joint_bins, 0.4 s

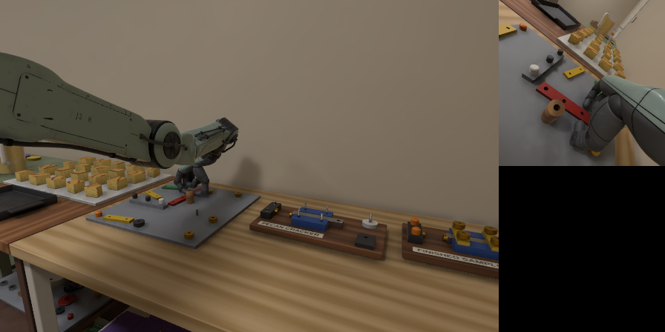R joints -4 61 33 37 -90 -84, 777 179 8, 0 0 -100, 1 100 0, 19, tips 22 30 129, 23 82 130, 8 52 90, -13 48 80. Torso joints 537. Base. Camera -17 -432 362, 87 43 -24, 44 -90 0

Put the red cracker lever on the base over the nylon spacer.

128 128 128 128 128 128 28 128 131 128 129 124 128 128 128 128 128 128 128 128 128 128 128
